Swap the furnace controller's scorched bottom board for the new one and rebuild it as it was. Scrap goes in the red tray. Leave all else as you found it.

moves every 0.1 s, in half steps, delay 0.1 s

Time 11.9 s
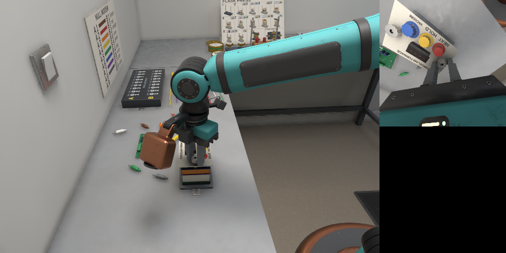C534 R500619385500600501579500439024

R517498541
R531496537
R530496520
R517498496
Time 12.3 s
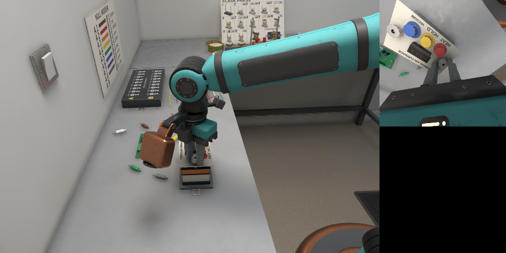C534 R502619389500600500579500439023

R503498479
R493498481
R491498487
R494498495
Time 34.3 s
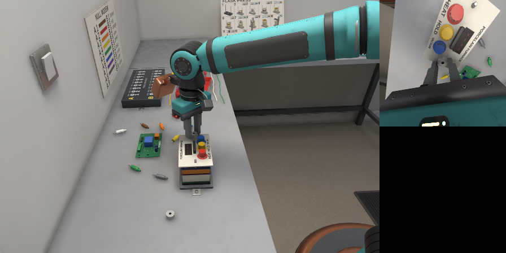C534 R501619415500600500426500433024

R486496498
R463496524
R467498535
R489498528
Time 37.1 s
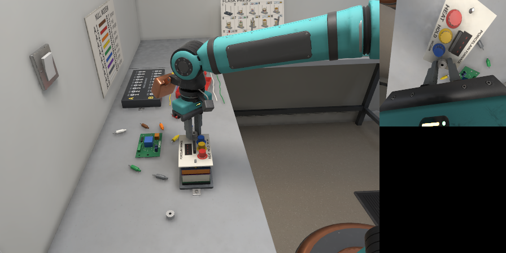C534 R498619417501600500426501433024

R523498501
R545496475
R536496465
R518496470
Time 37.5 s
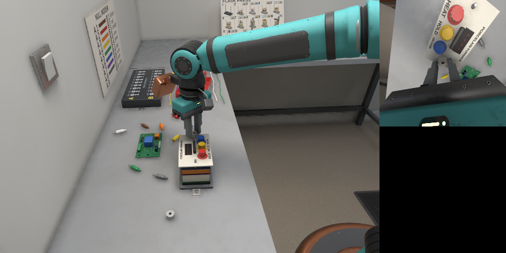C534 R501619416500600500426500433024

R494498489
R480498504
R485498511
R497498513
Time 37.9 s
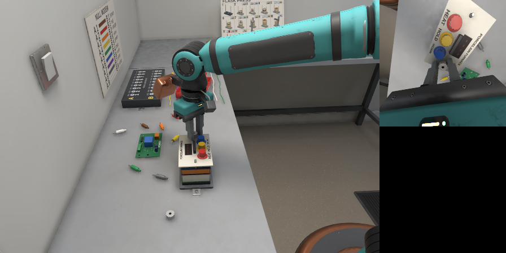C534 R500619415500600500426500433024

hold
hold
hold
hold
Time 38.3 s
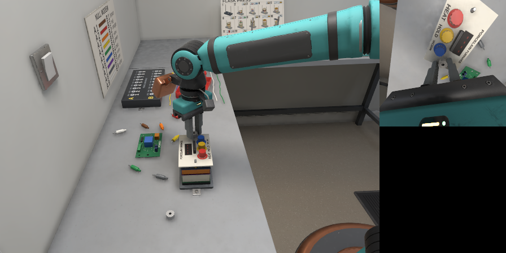C534 R500619416500600500426500433023

R514498496
R523498491
R519498484
R505498485
R479498506
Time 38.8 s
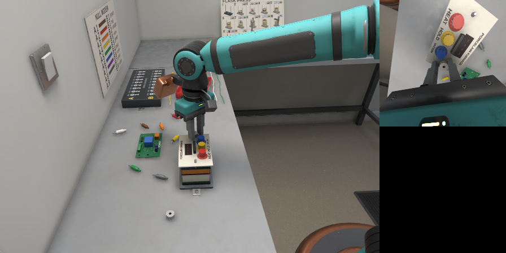C534 R502619414500600500426500433023

R459498526
R467498535
R489500531
R515498507
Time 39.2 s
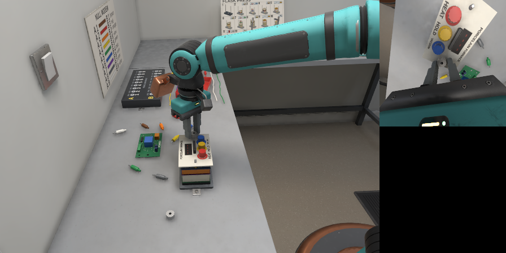C534 R498619417501600500426501433023

R529498491
R524496481
R514496483500500500492
R505498491
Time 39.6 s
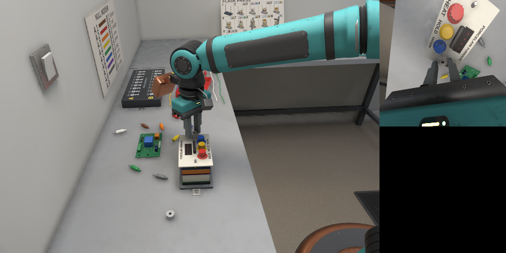C534 R500619416500600500426500433024

hold
hold
R504494498501500498495
R503476500
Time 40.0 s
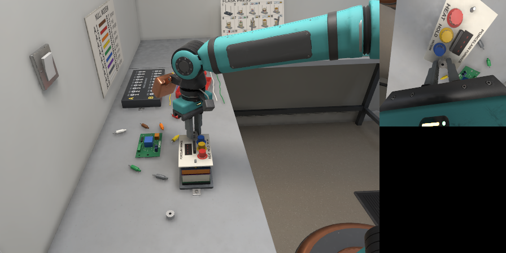C534 R500619416500600500426500433021

R503456503
R498440514500494500500
R488438532500488500500
R475460560500482500500
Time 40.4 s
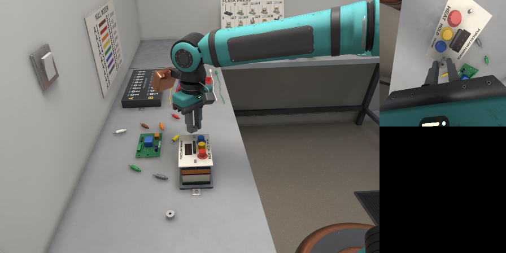C534 R500612417500600500427500431021

R464488588500478500500
R458520607500476500500
R456542612500472500500
R456558612500472500500
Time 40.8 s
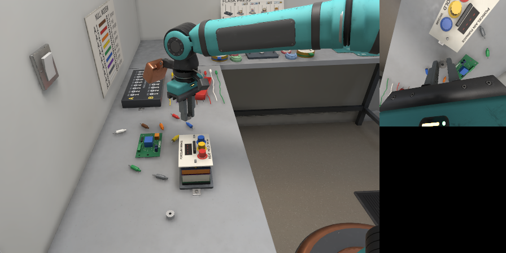C534 R495611429500600500435500424021

R457568608502472501500
R460578605502472501500
R463584598502472501500
R467592585502472501500
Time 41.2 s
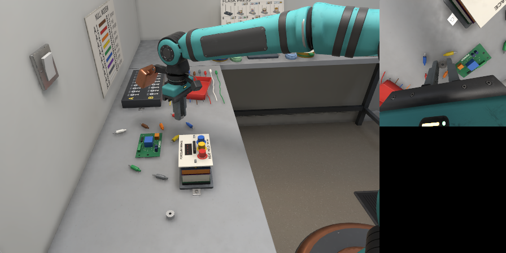C534 R488622446500600500447500415021

R473596571500474500500
R482588548500480500500
R489572528500486500500
R496544510
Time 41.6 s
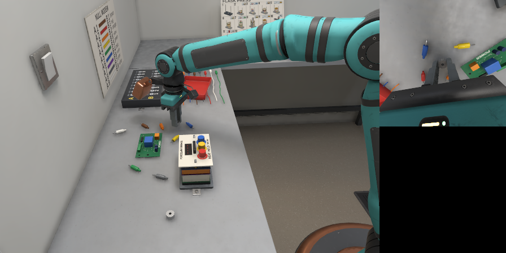C534 R484638458500600500460500408021

R500522503
R501506498
hold
hold
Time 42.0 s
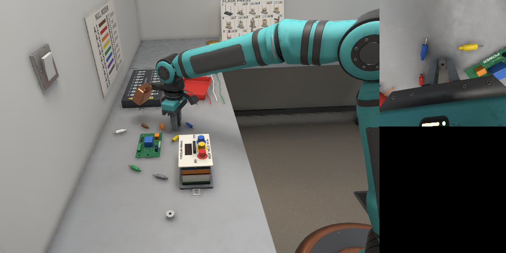C534 R483641458500600500461500408021

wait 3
R500496497
hold
hold
R500496497500500500510
R500496497500500500507
hold
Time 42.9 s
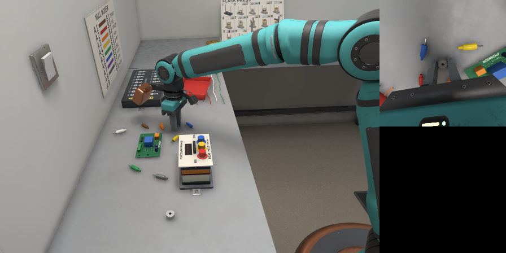C534 R483641458500600500461500408029

hold
R503484497
R503462497
R506432490502498501500
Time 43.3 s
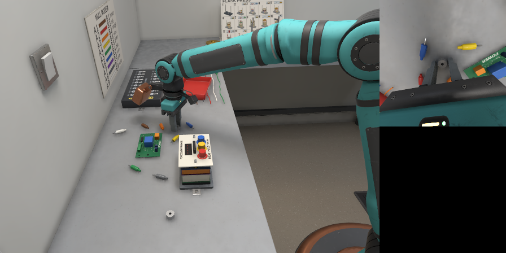C534 R483640458500600500461500408028

R512408474502492501500
R521392452502486501500
R529384430500482500500
R535384414500480500500
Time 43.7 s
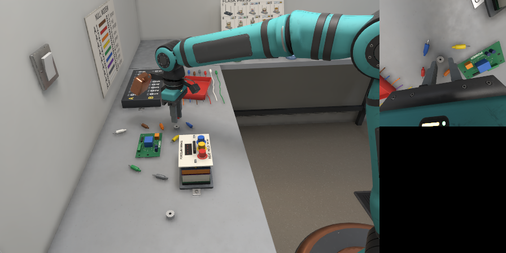C534 R485627454500600500465500406028

R540386402500480500500
R543392395500480500540
R546396392498480499540
R547404385498478499540
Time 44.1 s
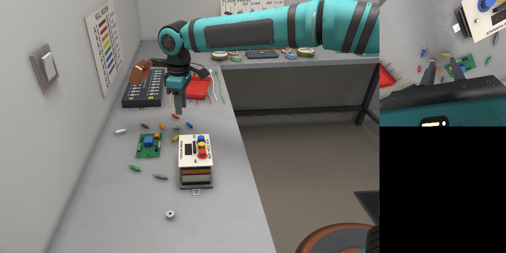C534 R491610439500600501475501403047

R549412382498478499539
R550428374500478500500
R556448368500480500500
R554486373500480500500
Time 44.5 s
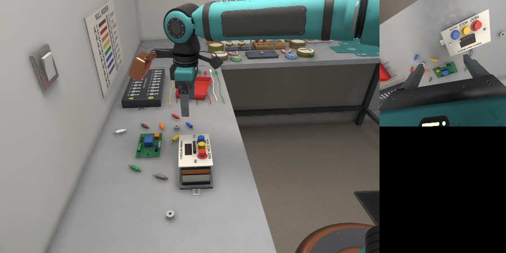C534 R498597421500600501487501401096

R548534386498480499500
R537580411498480499500
R524616442497480500500
R515620468499484502500
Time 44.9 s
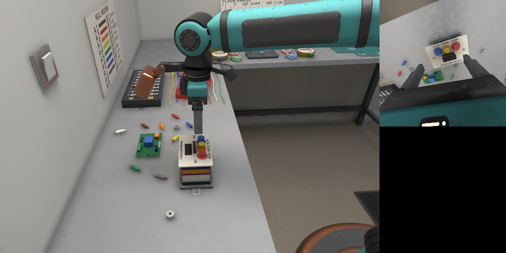C534 R505602404500600501498501400096

R507606485
R505576494
R504542498
R503518500
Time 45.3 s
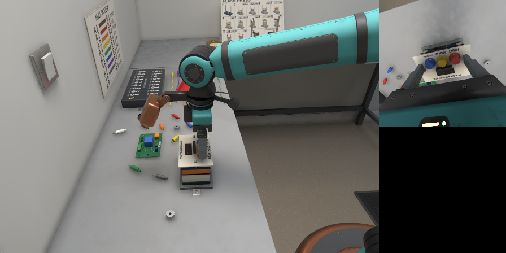C534 R506618401500600500504500400096

hold
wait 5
R502498501
hold
hold
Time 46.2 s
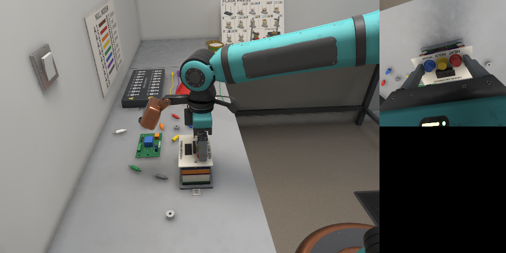C534 R506620401500600500504500400096

R503498500500500500484
hold
hold
hold
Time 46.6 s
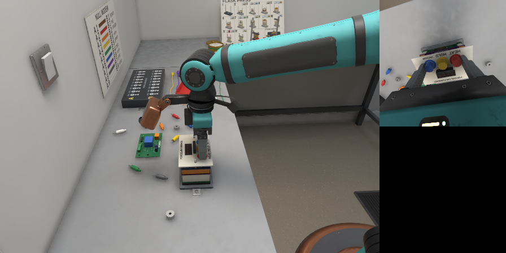C534 R506620402500600500504500400083

R501486498500500500490
R501466498
R500442500
R503424500
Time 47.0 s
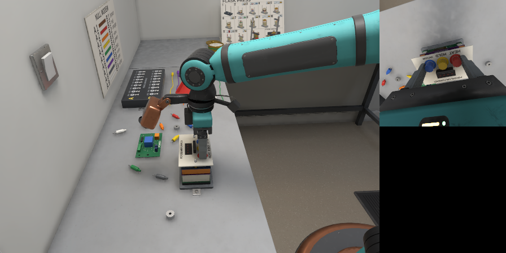C534 R506619401500600500504500400083

R508420512
R518424534
R533444563
R548470594
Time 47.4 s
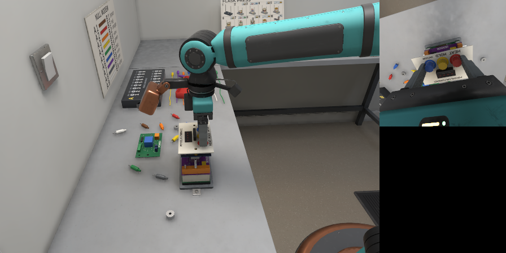C534 R507606404500600500504500400083

R558500613
R563524623
R563544623
R561558622
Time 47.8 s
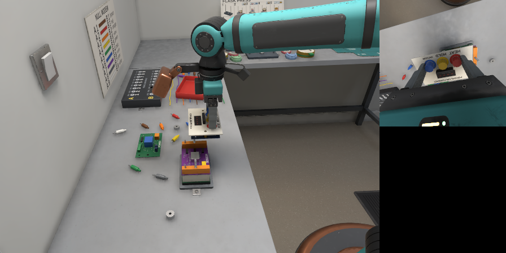C534 R514605418500600500504500400083

R560570618
R555580611
R553592598
R544604583
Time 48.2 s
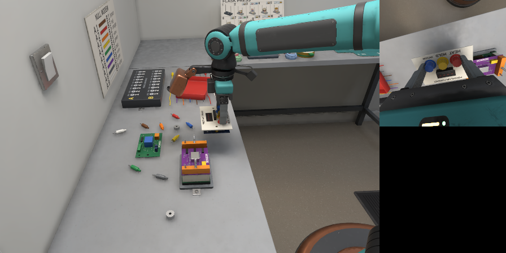C534 R524617439500600500504500400083

R534604561
R521594537
R511568518
R503538505
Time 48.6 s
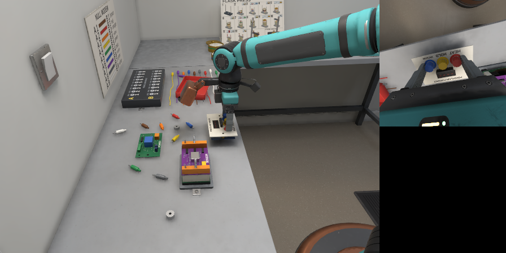C534 R529633449500600500503500400083

R503514500
R501502498
hold
hold
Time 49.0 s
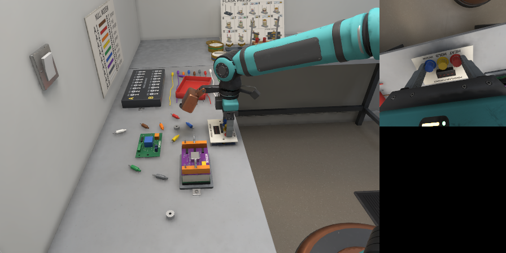C534 R530637449500600500504500400083

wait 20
R501496498500500500513
hold
hold
hold
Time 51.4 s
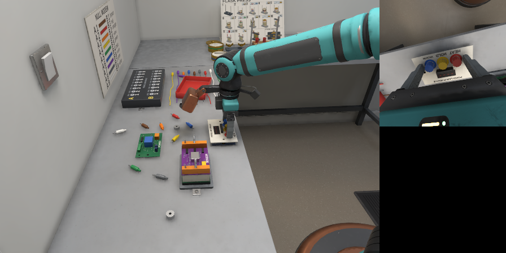C534 R530636449500600500504500400096

R500494497
R500474497
R500446494
R493414478
R484392457
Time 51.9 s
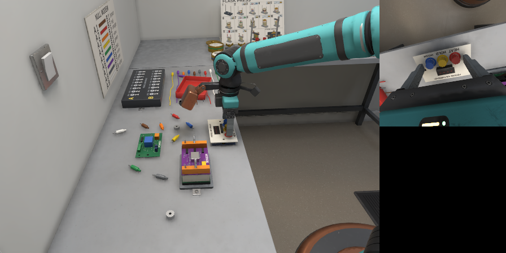C534 R529632449500600500504500400096

R471384433
R462390412
R454400394
R450412383500500500460
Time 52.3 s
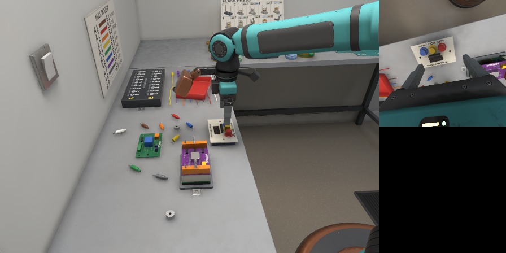C534 R525616439500600501504501400096

R447424375498500499460
R445436371498500499460
R443450367499500502465
R440464364499500502500
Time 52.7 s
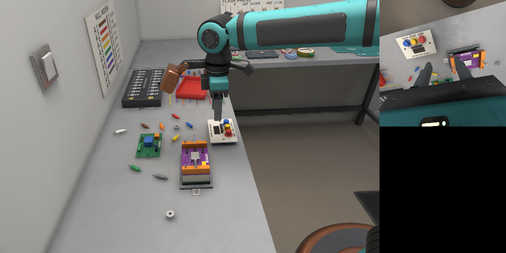C534 R516604420501600501504501400043

R440484361
R440508364
R446546376
R454580394
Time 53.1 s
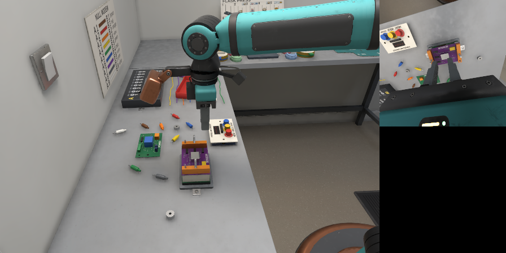C534 R507602400500600501504501400024

R469610426
R481624455
R494616479
R499596492
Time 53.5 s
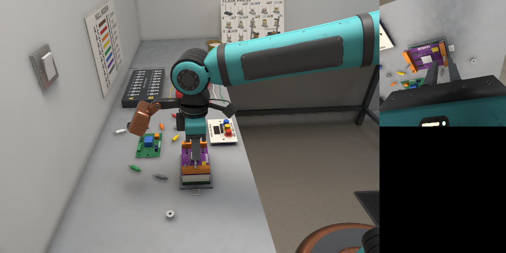C534 R501620388500600500504500400024

R501560498
R503530500
hold
hold
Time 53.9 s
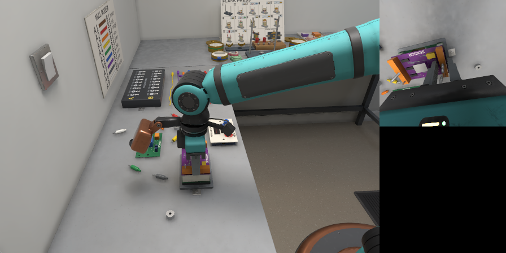C534 R501628387500600500504500400024

hold
hold
R501498498500500500485
hold
hold
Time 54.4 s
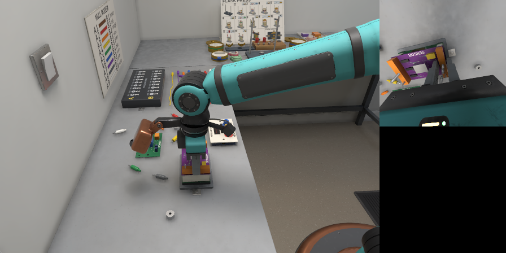C534 R502628387500600500504500400013

hold
R502486501500500500496
R502466501500500500504
R502436501
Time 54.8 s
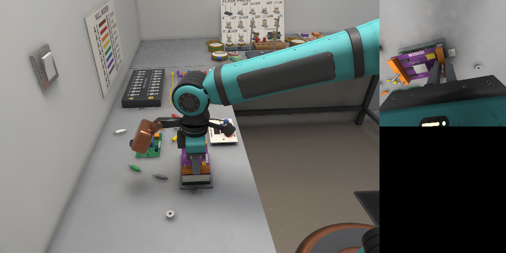C534 R501627387500600500504500400013

R501406498
R502396491
R504406480
R504440459
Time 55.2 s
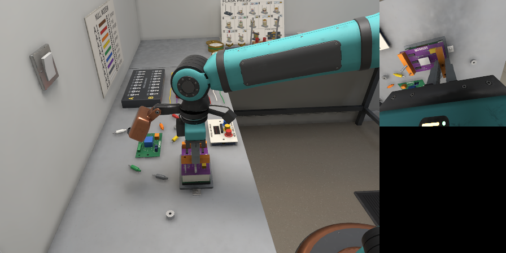C534 R501614387500600500504500400013

R508484433
R509524410
R511558399
R511578396
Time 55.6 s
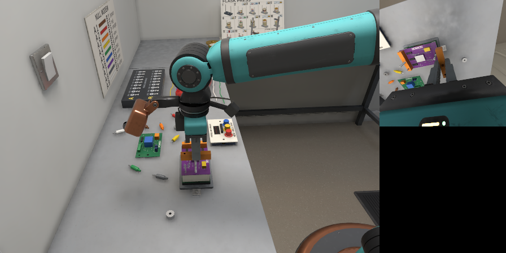C534 R502611379500600500504500400013

R510592400
R509600407
R510604418
R508598436
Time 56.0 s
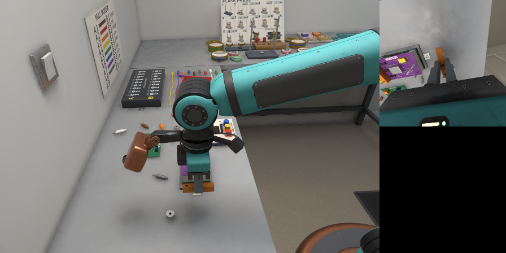C534 R503624363500600501504501400013

R507584458
R505560478
R502534491
R503514497
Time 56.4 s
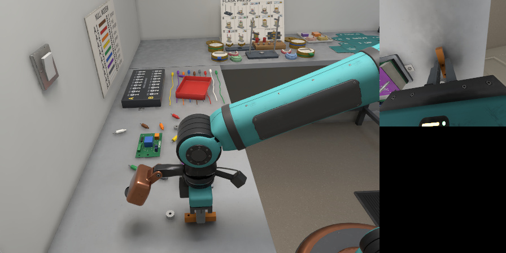C534 R504638355500600500504500400013

hold
hold
R502498501500500500512
hold
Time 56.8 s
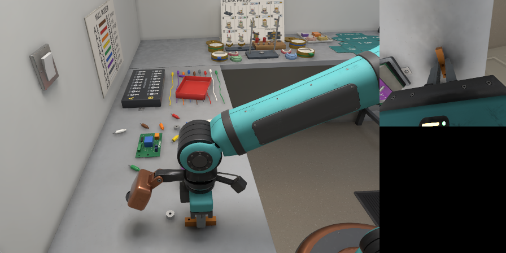C534 R504640355500600500504500400015

hold
hold
R503494500
R503476500
R503452503
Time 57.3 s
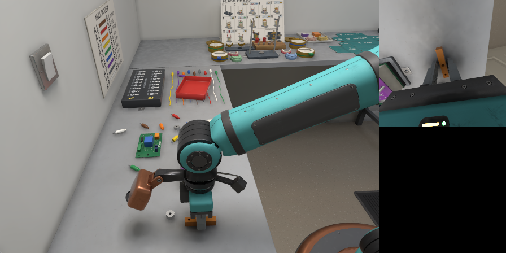C534 R504640355500600500504500400025

R501428517
R500412537
R498404564
R496402587
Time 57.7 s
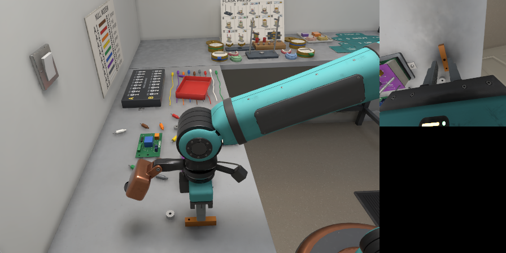C534 R504632357500600500504500400025

R495406604
R494412614
R495418620
R494424624
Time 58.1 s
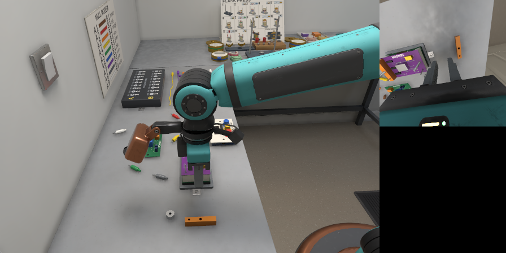C534 R503617371500600500503500400025

R494432629
R493444634
R493462637
R493484637
